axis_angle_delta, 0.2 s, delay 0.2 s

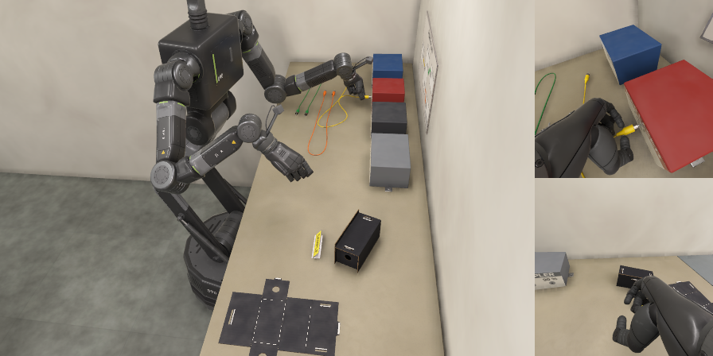R 470 -289 173, 14 40 -91, 94 -34 0, 12, tips 17 28 106, 18 66 107, 6 44 74, -10 40 66, -22 39 60. L 465 451 23, 42 -9 -90, 23 -95 21, 8, tips 16 -31 106, 18 -63 108, 6 -45 63, -10 -43 56, -22 -41 51. Base. Camera 930 -1379 1112, -36 69 -63, 91 42 -7

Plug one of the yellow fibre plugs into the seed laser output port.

right position: 0.0 0.0 0.0; rotation: -0.17 -0.98 -0.08 0.1; thumb: 0.0 0.0 0.0; index: 0.0 0.0 0.0; middle: 0.0 0.0 0.0; ring: 0.0 0.0 0.0; little: 0.1 0.0 0.0
left position: -0.5 -0.2 -0.1; rotation: 0.14 -0.22 0.97 1.3; gripper: 0.7; thumb: 0.1 0.0 0.0; index: 0.0 0.0 -0.1; middle: 0.0 0.1 1.1; ring: 0.0 0.0 0.7; little: 0.0 0.2 0.6
base: 0.0 0.0 0.0
